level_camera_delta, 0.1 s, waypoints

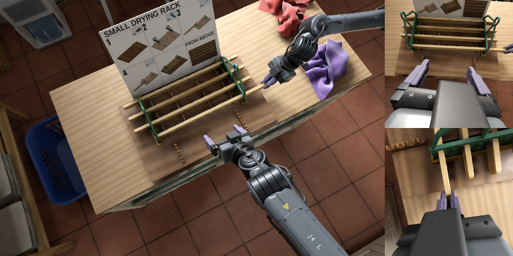R 300 949 454, -38 91 -19, -45 0 89, 11. L 95 790 200, -30 76 58, 93 9 36, 94. Base. Camera 1880, 0 96 27, 100 0 0

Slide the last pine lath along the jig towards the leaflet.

R464499483500499501489 L500499501500501500500 B500500500
